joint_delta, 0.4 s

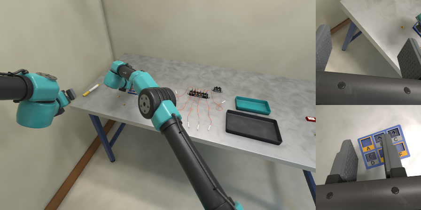R joints -20 77 33 112 -60 79, 882 21 55, 61 -43 -67, -57 -82 0, 36. L joints -6 11 122 51 -27 132, 579 293 246, 88 10 -47, 21 -96 18, 94. Camera 51 -14 655, 71 -13 -69, -17 -98 0

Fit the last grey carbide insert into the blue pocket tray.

R480385650487496543515
